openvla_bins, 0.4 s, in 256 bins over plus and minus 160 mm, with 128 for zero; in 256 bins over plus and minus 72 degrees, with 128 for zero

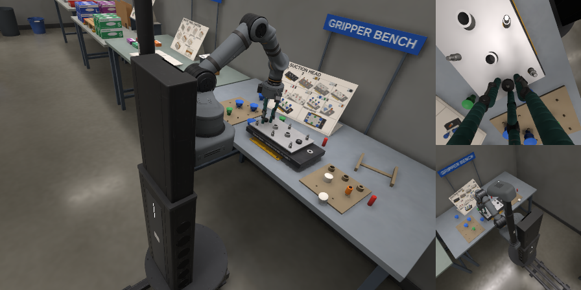R 248 -134 1335, -8 80 60, -65 41 -64, 37. Base. Camera 748, 8 -80 -59

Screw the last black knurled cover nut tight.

128 128 128 134 73 87 47 128 128 128
